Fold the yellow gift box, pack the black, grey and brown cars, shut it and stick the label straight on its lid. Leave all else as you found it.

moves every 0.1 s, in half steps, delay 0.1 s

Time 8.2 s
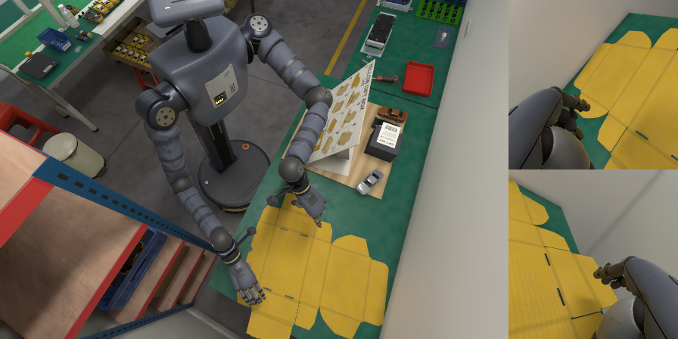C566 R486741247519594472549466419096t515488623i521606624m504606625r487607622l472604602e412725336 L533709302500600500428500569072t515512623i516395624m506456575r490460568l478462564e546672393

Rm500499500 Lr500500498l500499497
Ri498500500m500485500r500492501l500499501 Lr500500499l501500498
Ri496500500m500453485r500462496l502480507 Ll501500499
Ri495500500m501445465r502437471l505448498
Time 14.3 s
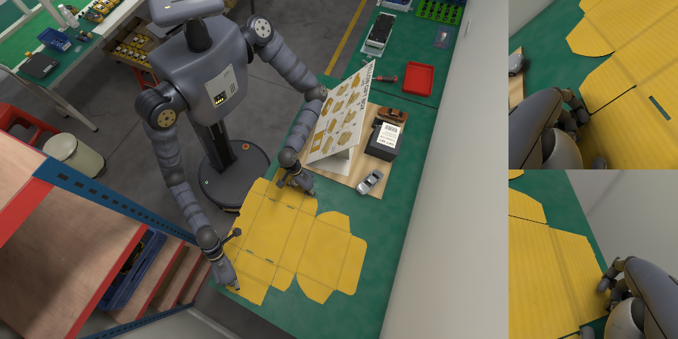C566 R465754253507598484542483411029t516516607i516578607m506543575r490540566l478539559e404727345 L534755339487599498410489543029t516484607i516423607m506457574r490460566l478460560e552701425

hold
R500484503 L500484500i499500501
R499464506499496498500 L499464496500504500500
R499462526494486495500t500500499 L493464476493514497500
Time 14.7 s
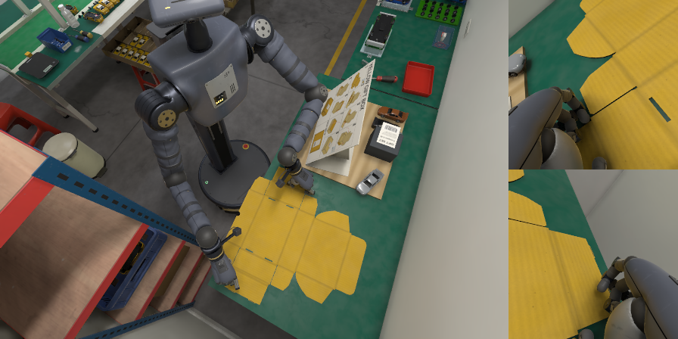C566 R465752253507599485542483411032t516513608i516578607m506543575r490540566l478539559e404727344 L534753339487599498410489543029t516484607i516422608m506457574r490460566l478460560e552700425

R498476553493474493500t500502499 L484480460489522495500
R498486566491468491500t500503499 L477490450487526495500e496490478
R496494567491468491500 L474496447485528493500e496490478
R496498567491468491500 L476500446485528493500
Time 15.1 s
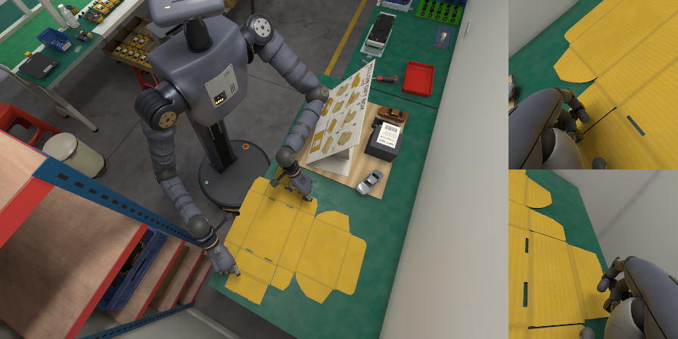C566 R465747265516597481558475422030t516516607i516578607m506543575r490540566l478539559e394727349 L530749330489599492419496558029t516484607i516422608m506457574r490460566l478460560e552698421

R497498568493468490500 L473500445484528494500
R497498568493468490500 L473500445484528494500
R497498568493468490500 L473502445484528494500
R496502570491468491500 L476502446484528494500e490496480
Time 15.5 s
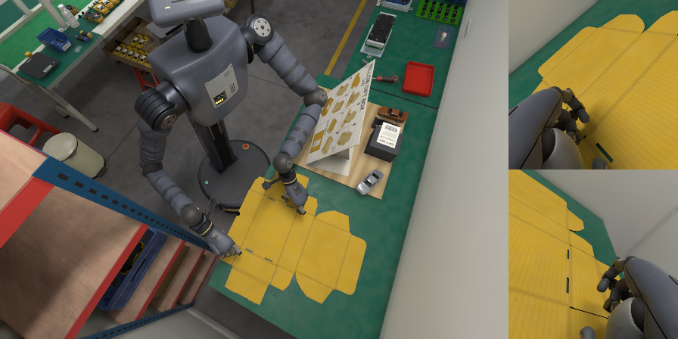C566 R465746280527594480573466440029t516516607i516578607m506543575r490540566l478539559e378722356 L524749317491598483434507574029t516484607i516422608m506457574r490460566l478460560e550698417

R496510570493470493500 L476506449484528494500e490496480
R495526565495478493500 L479516456485524493500e487502482
R495538555497486495500 L482524464489520495500
R499546530498494494500 L491532477493512497500
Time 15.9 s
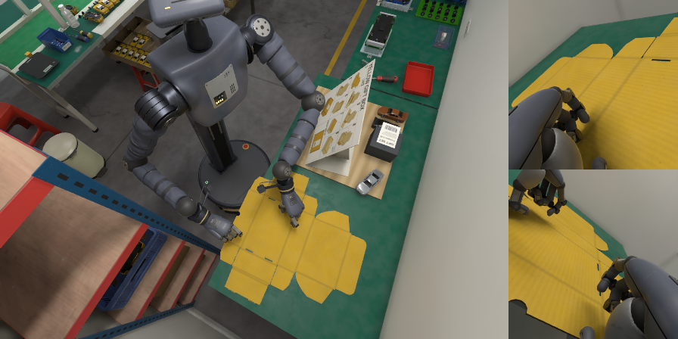C566 R465750295535592481581460457029t516516607i516578607m506543575r490540566l478539559e365715360 L519751306492596474450518585029t516484607i516422608m506457574r490460566l478460560e547697412

R506548505498498494500 L497534492
R520532490 L501530502
R532512482499500498500
R524490485
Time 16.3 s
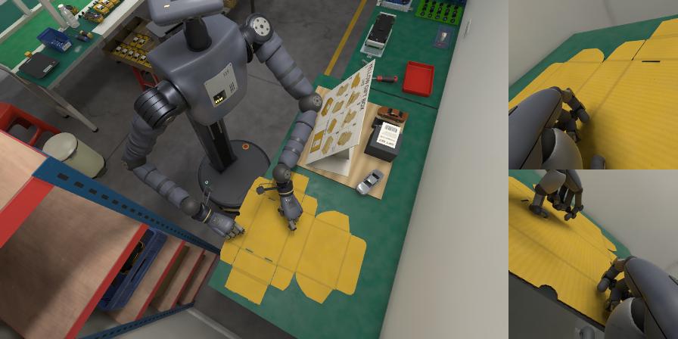C566 R467757296539590480580456460029t516516607i516578607m506543575r490540566l478539559e364714360 L518753304491596472454520586027t516482606i516422608m506457574r490460566l478460560e545698411

R511472492 Lt500503501
R510460493501500502500
R513454491502500503500 Lt500504501
R522454486503500505500e529516492
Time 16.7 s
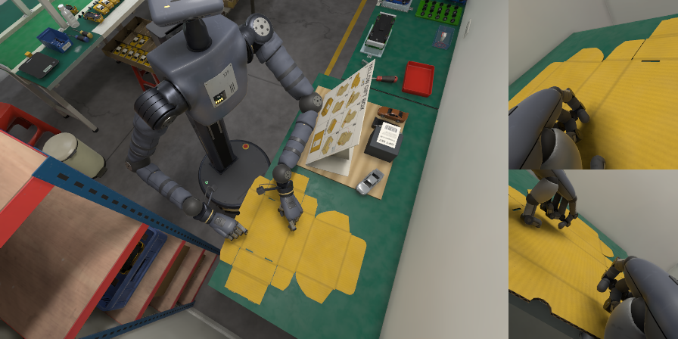C566 R470752295539590480580456459030t516516607i516578607m506543575r490540566l478539559e367716359 L518754304490596473454520586027t516482606i516422608m506457574r490460566l478460560e545698410

R531456485503500505500
R537460483507500503500 Lt500504501
R544468479511500502500t500502499 Lt501505502
R549480475513500505500
